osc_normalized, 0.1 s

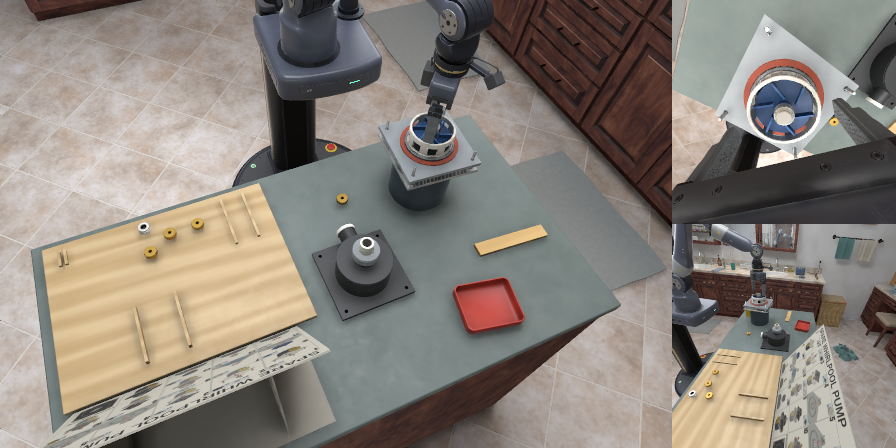R 504 130 1083, 0 -1 -100, 77 -63 0, 110. Base. Camera 1113 -318 1782, -51 21 -83, 33 94 3

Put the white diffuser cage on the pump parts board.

[0.006, -0.001, -0.069, 0.000, 0.000, 0.000, -0.99, 0.000, 0.000, 0.000]
